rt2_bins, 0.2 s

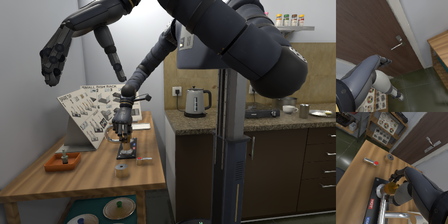R 367 -114 82, 0 -1 -100, 49 87 -1, 42, tips 14 18 125, 24 75 125, 6 75 126, -10 40 66, -22 39 60. L 494 359 376, 0 0 -100, -100 0 0, 96, tips 15 12 123, 21 -106 124, 4 -106 125, -13 -107 122, -28 -104 102. Base. Camera 491 762 392, -34 -91 -22, -94 35 -1

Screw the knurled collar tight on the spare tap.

0 129 128 129 128 126 187 145 128 128 128 128 128 128 128 128 128 128 128 128 128 128 128 128 128 128 128 128 128 0 128 128 128 128 128 128 128 128 128 128 128 128 128 128 128 128 128 128
